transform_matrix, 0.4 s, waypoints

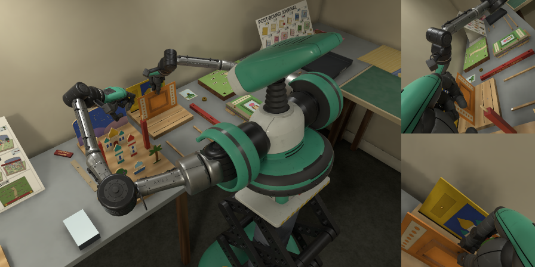R 652 53 148, 0 -1 -100, 100 0 0, 0, tips 15 39 125, 24 51 126, 7 52 126, -10 41 63, -21 39 57. L 477 290 261, 7 -26 -96, -23 94 -26, 17, tips 17 -24 107, 17 -69 108, 6 -43 74, -10 -41 66, -21 -39 60. Base. Camera -374 664 992, 56 -47 -68, -65 -76 0
right matrix: 0.002 1.000 -0.002 0.652 1.000 -0.002 -0.007 0.053 -0.007 -0.002 -1.000 0.148; gripper: 0.000; thumb: 0.015 0.039 0.125; index: 0.024 0.051 0.126; middle: 0.007 0.052 0.126; ring: -0.010 0.041 0.063; little: -0.021 0.039 0.057
left matrix: -0.970 -0.232 0.066 0.477 -0.241 0.936 -0.255 0.290 -0.002 -0.264 -0.965 0.261; gripper: 0.017; thumb: 0.017 -0.024 0.107; index: 0.017 -0.069 0.108; middle: 0.006 -0.043 0.074; ring: -0.010 -0.041 0.066; little: -0.021 -0.039 0.060
base: 0.000 0.000 0.000

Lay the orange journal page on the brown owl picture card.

right matrix: 0.001 1.000 -0.003 0.652 1.000 -0.001 -0.007 0.053 -0.007 -0.003 -1.000 0.153; thumb: 0.017 0.061 0.116; index: 0.021 0.042 0.122; middle: 0.006 0.045 0.121; ring: -0.010 0.041 0.061; little: -0.021 0.040 0.055
left middle: 0.006 -0.043 0.073
